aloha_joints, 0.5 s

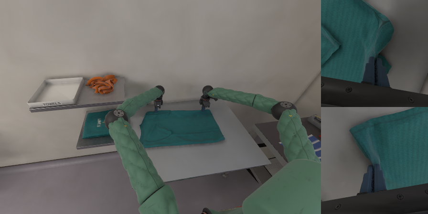R joints 97 28 -110 72 -78 77 130, 957 -169 54, -4 0 -100, -100 -2 4, 3. L joints 100 30 -114 70 100 -82 -51, 963 256 71, -6 14 -99, 100 3 -5, 3. Torso joints 611. Base. Camera 33 324 966, 73 -9 -67, -10 -99 2
[1.743, 0.529, -1.994, 1.230, 1.746, -1.427, -0.895, 0.03, 1.686, 0.487, -1.913, 1.252, -1.359, 1.351, 2.273, 0.02, 0.611, 0.000, 0.000, 0.000]

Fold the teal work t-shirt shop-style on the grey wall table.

[1.781, 0.565, -2.001, 1.304, 1.765, -1.428, -0.867, 0.02, 1.713, 0.516, -1.911, 1.315, -1.355, 1.371, 2.304, 0.01, 0.611, 0.000, 0.000, 0.000]
